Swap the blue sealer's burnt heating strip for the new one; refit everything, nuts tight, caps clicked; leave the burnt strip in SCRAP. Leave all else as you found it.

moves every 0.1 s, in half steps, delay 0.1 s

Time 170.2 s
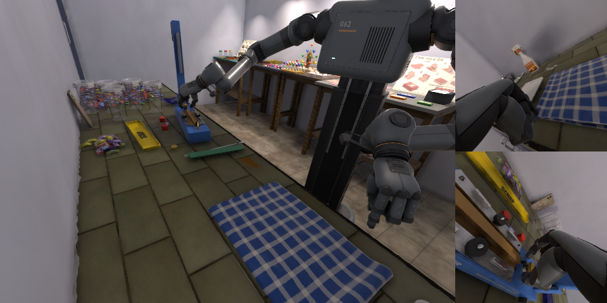C530 R452580494482587547402490481015t517525624i525568625m506544575r487540567e540523549 L578582323489594468530534589000t524456581i524453624m506456575r487459567e681545375

R468502566
R497500564e518470534 L499498503
R523500530
R537500474
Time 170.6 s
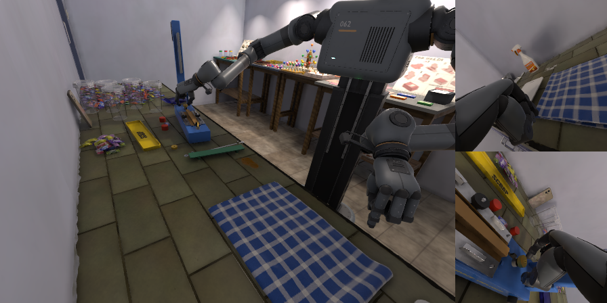C530 R449580505482587546402490481015t517524624i525568625m506544575r487540567e541520551 L578582324489594468530534589000t524456581i524453624m506456575r487459567e681545375

R533498433
R503498438 L501502497
R478500466
R476500488
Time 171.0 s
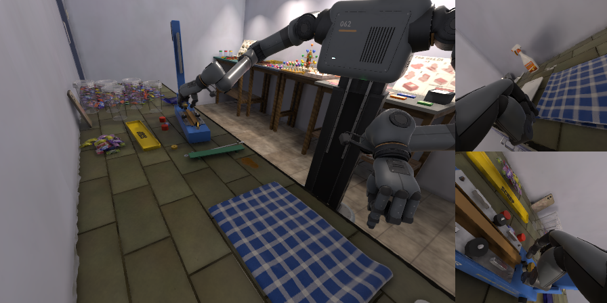C530 R452580494482587547402490481015t517525624i525568625m506544575r487540567e540523549 L578583323489594468530534589000t524456581i524453624m506456575r487459567e681545375

L501498502
hold
R503498501 L500500500
R499498507
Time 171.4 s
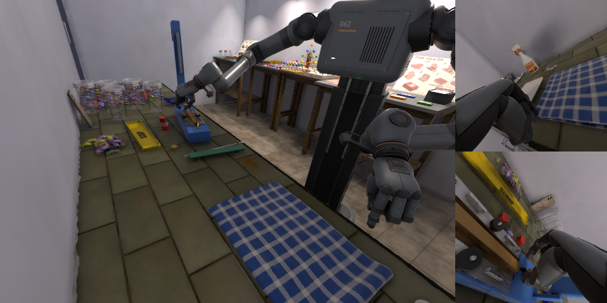C530 R450580494482587547402490481015t517525624i525568625m506544575r487540567e538524546 L578582324489594468530534589000t524456581i524453624m506456575r487459567e681545375

R485500538 L500500500
R475502568e511472528
R495500562 L501498502
R522500528
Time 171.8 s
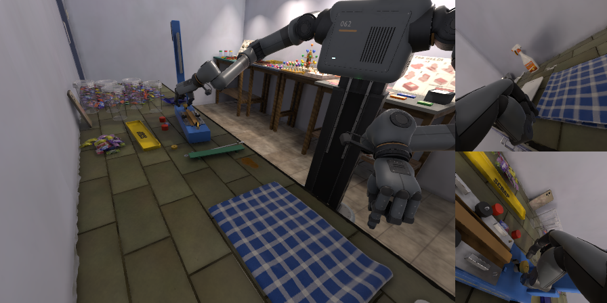C530 R448580504482587546402490481016t517524624i525568625m506544575r487540567e540520551 L578582324489594468530534589000t524456581i524453624m506456575r487459567e681545375

R536500473
R532498434
R506498439 L501502497
R481500473
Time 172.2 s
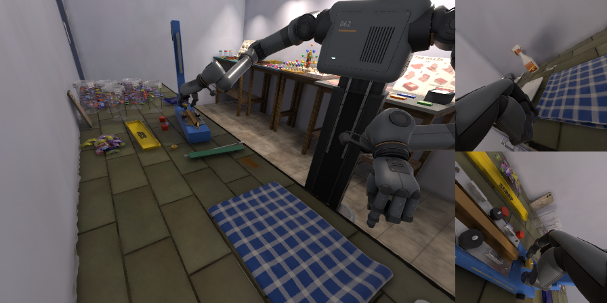C530 R454580496482587546402490481015t517525624i526569625m506544575r487540567e541522550 L578582324489594468530534589000t524456581i524453624m506456575r487459567e681545375

R466500529
R469502564e506474521
R495500541 L499498503
R517498495
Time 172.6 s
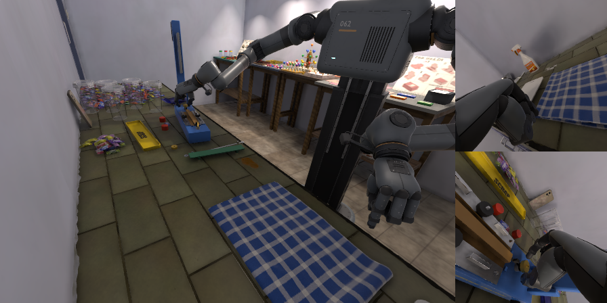C530 R448580502482587546402490481015t517524624i525568625m506544575r487540567e540520550 L578582324489594468530534589000t524456581i524453624m506456575r487459567e681545375

R518500480 L499502498
R507500486 L503502497
hold
hold
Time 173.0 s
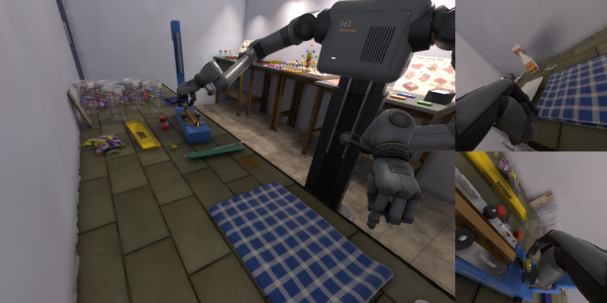C530 R451580499482587547402490481015t517525624i525568625m506544575r487540567e540521550 L578583324489594468530534589000t524456581i524453624m506456575r487459567e681545375

hold
R500500500
hold
hold
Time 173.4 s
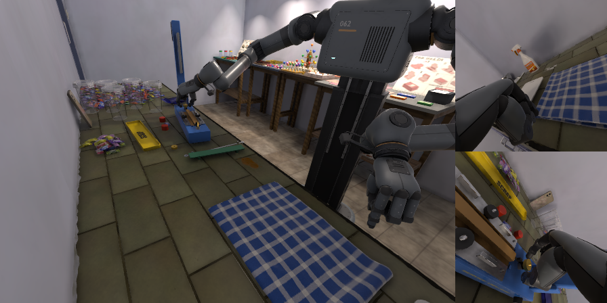C530 R451580499482587547402490481015t517525624i525568625m506544575r487540567e540521550 L578582324489594468530534589000t524456581i524453624m506456575r487459567e681545375

R499498503489500500500
R500498504480500499500t500503500i500497500
R500498504476500499500t500505500i499495500
R500498504478500498500t500505500i499495500
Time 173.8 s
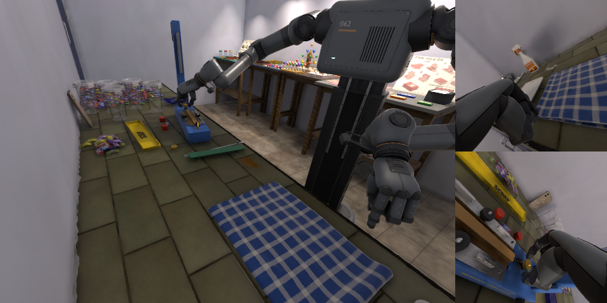C530 R451580500482592536402488482011t517527624i525566625m506544575r487540567e543520553 L578582324489594468530534589000t524456581i524453624m506456575r487459567e681545375

R501498502487500499500t500505500i499495500
Rt500501500i500498500
Rt501508497i499492497m500500499r500500499
Rt502516495i499485494m500500497r500500497
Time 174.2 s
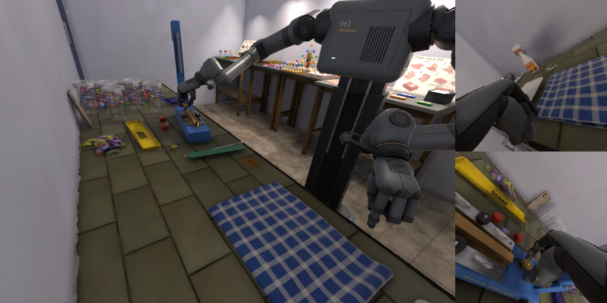C530 R451580500483594530402488483008t516529624i525563625m506544575r487540567e544520554 L578582324489594468530534589000t524456581i524453624m506456575r487459567e681545375

Rt503522493i498480492
Rm500500497r500500497
Rm500500497r500500497
Rt506520493m500500497r500500497
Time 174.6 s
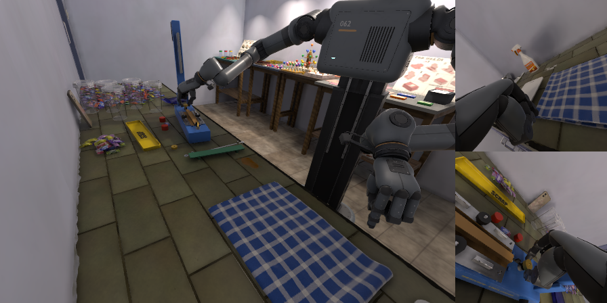C530 R451580500483594531402488483005t514531623i525561624m506544571r487540563e544520554 L578582324489594468530534589000t524456581i524453624m506456575r487459567e681545375

R500494500m500500497r500500497
R500490500
R500492500t507519494m500500497r500500497
R500496500
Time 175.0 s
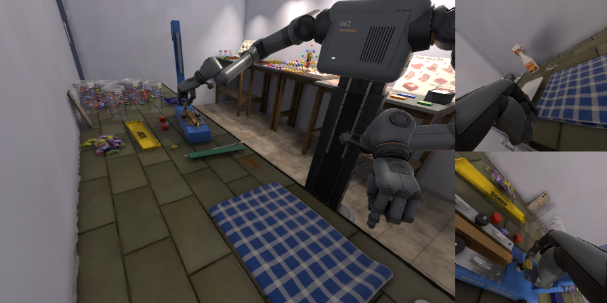C530 R451579500483594531402488482005t514531623i525561625m506544568r487540560e544520554 L578582324489594468530534589000t524456581i524453624m506456575r487459567e681545375

Rm500500497r500501498
hold
hold
R501484502m500501498r500501499
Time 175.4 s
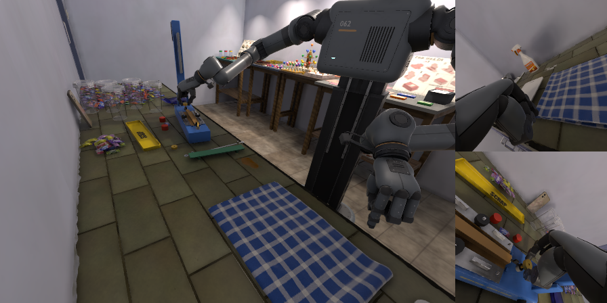C530 R451579500483594531402488482005t515531623i525561625m506544565r487541558e544520554 L578582324489594468530534589000t524456581i524453624m506456575r487459567e681545375

R500468500
R498458490e490480502
R493460477t506518494i498482493r500501499e479484491
R486482454t506515496i499485495e470502473
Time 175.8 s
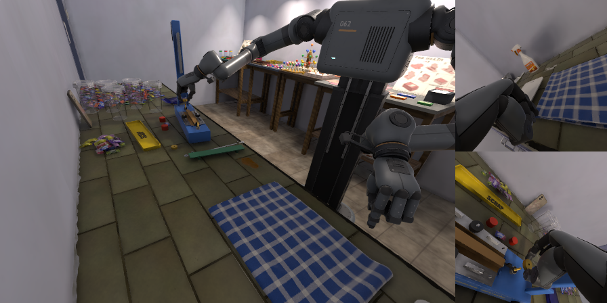C530 R450572498483594530402488483006t515531623i525561625m506545563r487542557e544517555 L578582324489594468530534589000t524456581i524453624m506456575r487459567e681545375

R480510433t506513497i499487496e462524453
R471530412t505511497i499489496
R468542399t504510497i499490496
R468546392t502508498i499492497
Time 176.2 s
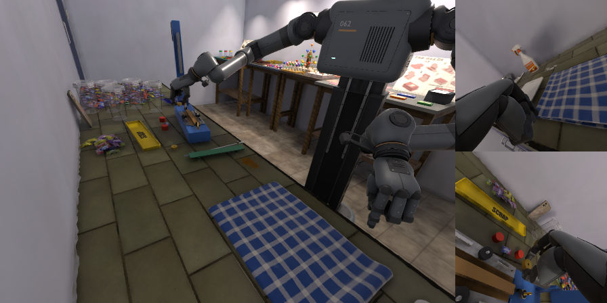C530 R445575483483594531402488483007t517530624i525562625m506545563r486543556e536521545 L578582324489594468530534589000t524456581i524453624m506456575r487459567e681545375

R470546393
R473548401t502513496i499489496r500500501
R477550415t503518495i499484494
R484554444i498483494
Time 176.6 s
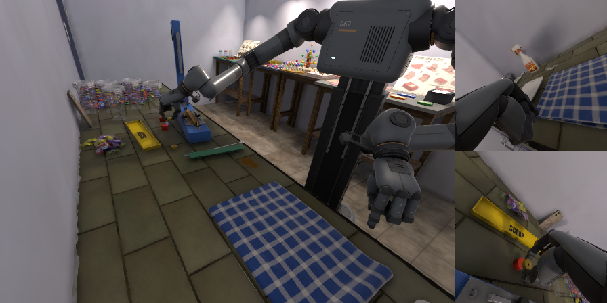C530 R438586459483594531402488483007t517530623i525562624m506545563r486543557e528534518 L578582324489594468530534589000t524456581i524453624m506456575r487459567e682545375

R491556473t504519494i498482493 L498500501
R497544493498500501500r500500499
R501528502t503514496i499487495
R501514502t501505499i499496499r500501500
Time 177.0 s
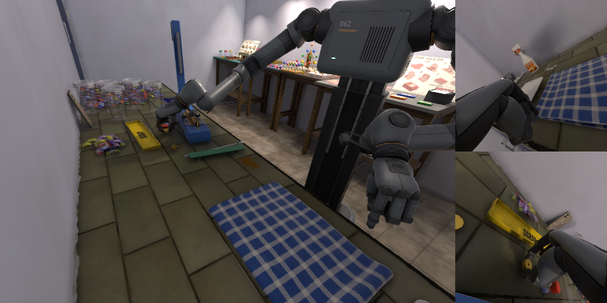C530 R437595456483594531402488483006t516531623i525562624m506545563r486543557e528536512 L578582324489594468530534589000t524456581i524453624m506456575r487459567e681545375

R501508502t500499500i500501500r500500501
R501506502t501498500i500501500
R500506500t501497500i500501500 L500500500
Rt501496500i500501499
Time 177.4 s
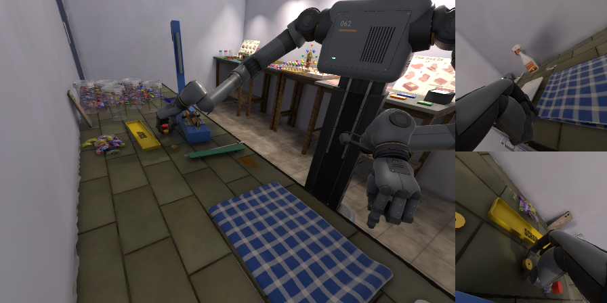C530 R437596455483594530402488483008t515530623i525565625m506545563r486543557e528537512 L578582324489594468530534589000t524456581i524453624m506456575r487459567e681545375

Rt502492501i501505500m500500502r500499501
Rt503490501i501507500m500499506r500499505
Rt503489501i501505500m500498507r500498506
Rt503490501i500502500m500499507r500499506 L500500500
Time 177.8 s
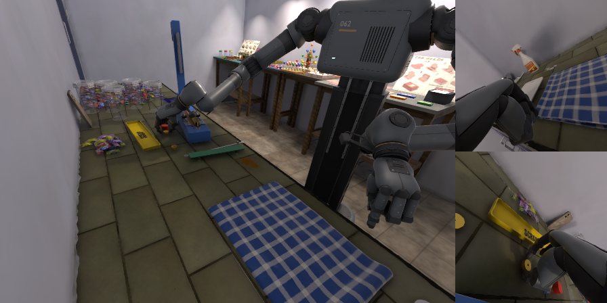C530 R437596455483594530402488483014t516526623i526570625m506544567r487542560e528537512 L578582324489594468530534589000t524456581i524453624m506456575r487459567e681545375

Rt503491501m500500506r500499505
R503506503t503492501
R503494503t503492501
R503478503t502493501e495490515
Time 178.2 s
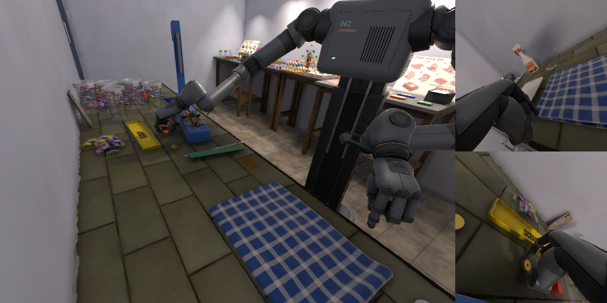C530 R437595455483594530402488483022t518519624i526571625m506543574r487540566e528537512 L578582324489594468530534589000t524456581i524453624m506456575r487459567e681545375

R501450502t500498500e490480519
R501428504t498504500e490478523
R513422510496500500500t498505500e495478536
R526428517491498499500i500498500
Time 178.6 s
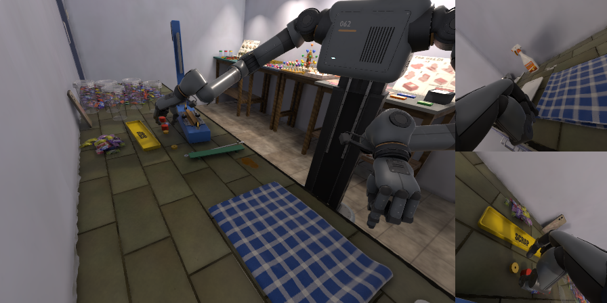C530 R438582456483594529402488483022t517519624i526571625m506543574r487540566e526533518 L578583324489594468530534589000t524456581i524453624m506456575r487459567e681545375

R546448533485498500500t500506500i500497500
R567472549478498498500t500506499i499495499
R583492557471498498500t500502500i500499500
R591502561470498499500t500505499i500496499
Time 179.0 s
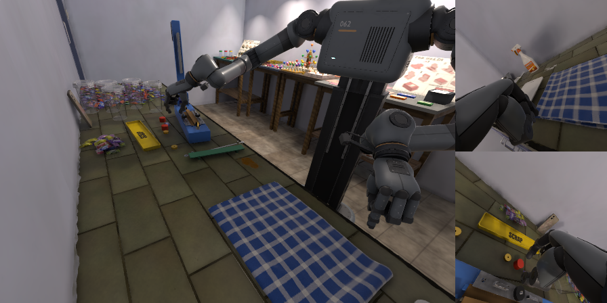C530 R451575464483598514403485483014t517525623i525567624m506543574r487540566e535530537 L578582324489594468530534589000t524456581i524453624m506456575r487459567e681545375

R585506557471498498500t501511497i499490497m500500498r500500498e580486597
R572506545475498497500t500503500i500498500m500501500r500500501
R551504531484498498500t499496501i500504502m500500501r500500501
R532504522491500499500
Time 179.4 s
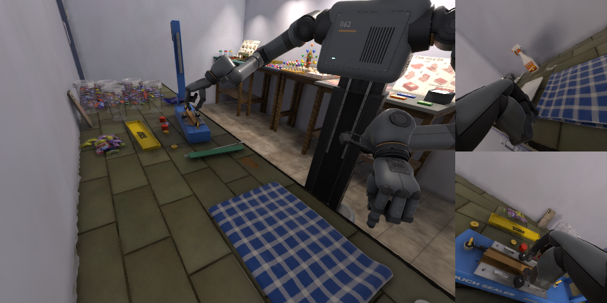C530 R466576473484599497403483484006t517531622i525562623m506544574r487540566e547528552 L578582324489594468531534589000t524456581i524453624m506456575r487459567e681545375

R515504511496500500500t500496501m500500501
R505502502497500499500i500501500
hold
hold
hold
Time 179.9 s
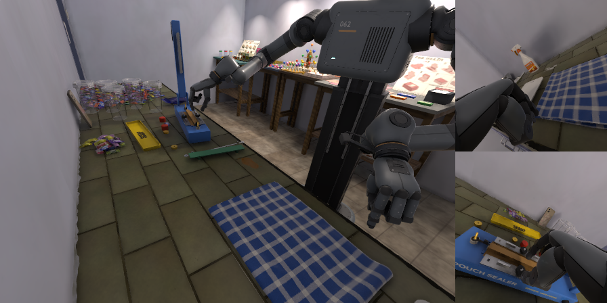C530 R469576475484598494403483484014t517525624i525567625m506544575r487540567e553528556 L578582324489594468530534589000t524456581i524453624m506456575r487459567e681545375

R500512500
R500522500
R499526498
R500524500
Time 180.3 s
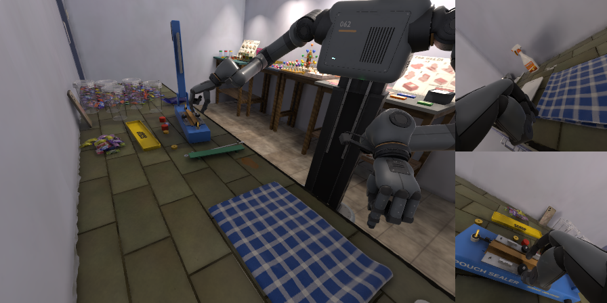C530 R469580474484599494403483484014t517525624i525567625m506544575r487540567e554530555 L578582324489594468530534589000t524456581i524453624m506456575r487459567e681545375

R500514500
hold
hold
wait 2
R502506521
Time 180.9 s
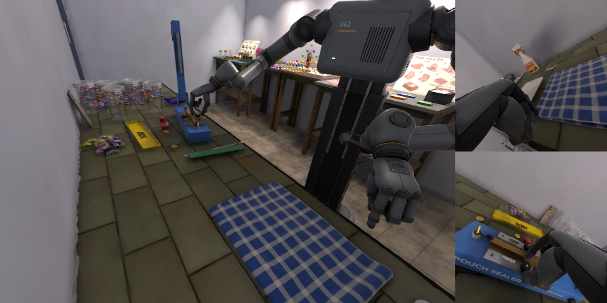C530 R469581475484598494403483484014t517525624i525567625m506544575r487540567e554531555 L578582324489594468530534589000t524456581i524453624m506456575r487459567e681545375

R505510535
R518510497e505500502
R525506449
R503494438
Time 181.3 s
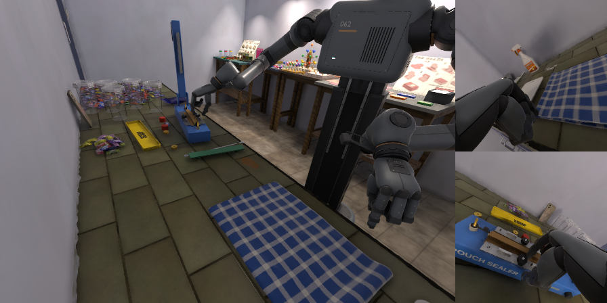C530 R471583476484598494403483485016t517525624i526571626m506544575r487540567e555531555 L578582324489594468531534589000t524456581i524453624m506456575r487459567e681545375

R478490466
R464492523
R466500565
R492506561i500503500
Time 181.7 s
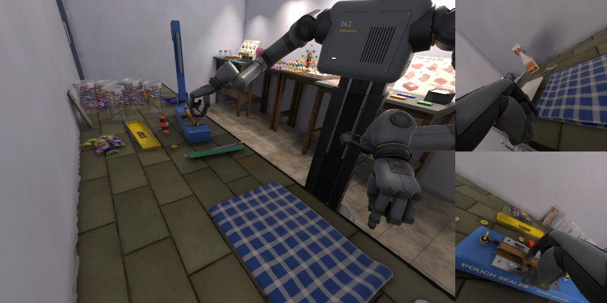C530 R467581473484599494403483484017t519522624i525566625m506544575r487540567e553530554 L579583323489594468530534589000t524456581i524453624m506456575r487459567e682545375

R518510540t497505499e527484526
R524510516t499502499e519492516 L498500501
hold
Ri500499500
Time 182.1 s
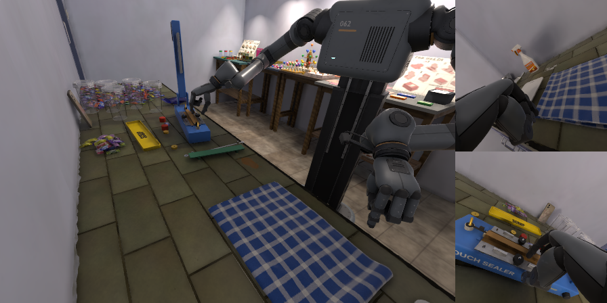C530 R469583481484598494403483484015t516525624i525569625m506544575r487540567e557529558 L578582324489594468530534589000t524456581i524453624m506456575r487459567e681545375

Ri500499500
R501498493 L502500499
R516498459
R524498430
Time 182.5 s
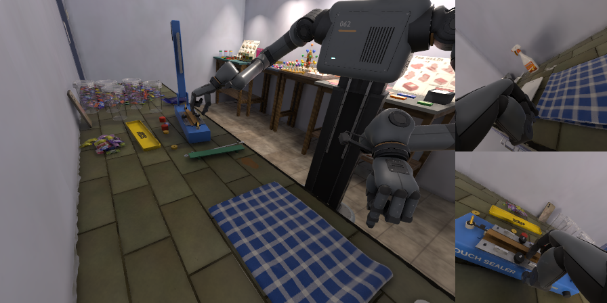C530 R469583479484598494403483484014t517525623i525568625m506544575r487540567e556530556 L578582324489594468531534589000t524456581i524453624m506456575r487459567e681545375

R503496438
R476492473
R464494527
R466500565e509468529
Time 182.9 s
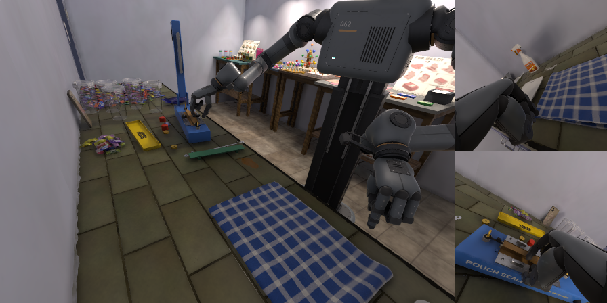C530 R469581470484598494403483484013t517525623i525565624m506544575r487540567e552532552 L578583323489594468530534589000t524456581i524453624m506456575r487459567e681545375

R494506561
R520508533 L497498503
R537508479
R536508438
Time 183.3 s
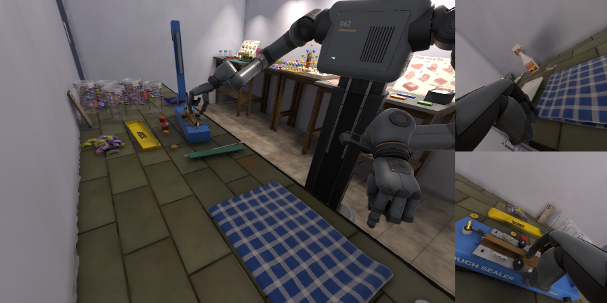C530 R469582479483598494403483484016t517525623i526569625m506544575r487540567e556530556 L578582324489594468530534589000t524456581i524453624m506456575r487459567e681545375

R505496436 L501502497
R477492468i499496499
R463492526
R467500567i500504501e508468531
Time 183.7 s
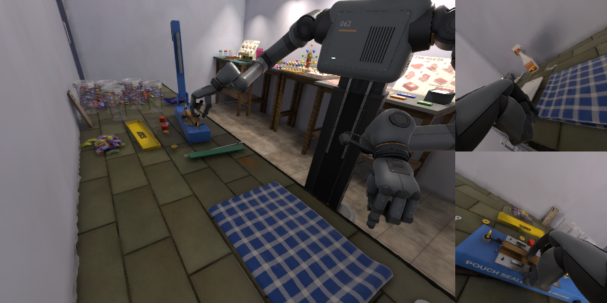C530 R470582469484598494403483484012t517525623i525563624m506544575r487540567e552533551 L578583324489594468530534589000t524456581i524453624m506456575r487459567e681545375

R495506562t499501500
R520508533t498506500
R536508477t500502500
R535506437
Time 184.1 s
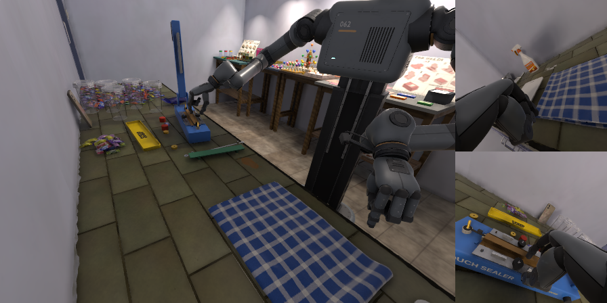C530 R469582479484598494403483484015t517525624i526569625m506544575r487540567e556530556 L578582324489594468530534589000t524456581i524453624m506456575r487459567e681545375

R505496438i500499500
R477494470
R463494526
R466498565e509468529
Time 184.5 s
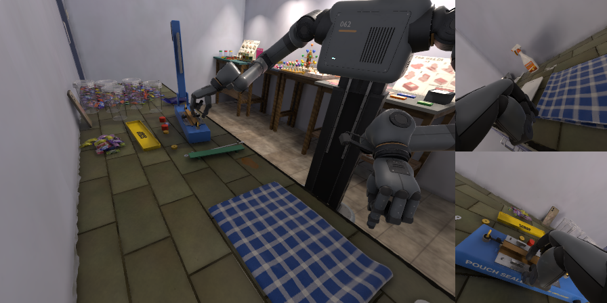C530 R469581470484598494403483484012t517526624i525564624m506544575r487540567e552533552 L578582324489594468530534589000t524456581i524453624m506456575r487459567e681545375

R495504562
R520508533t497506499
R536508477t499502500 L498500501
R535506437
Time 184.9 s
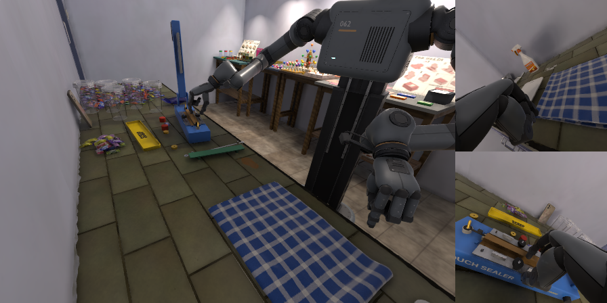C530 R469582479484598494403483484015t517525624i526569625m506544575r487540567e557530556 L578582324489594468530534589000t524456581i524453624m506456575r487459567e681545375

R505496436 L501502497
R477494470
R463494526e486478508
R466498565e508466531
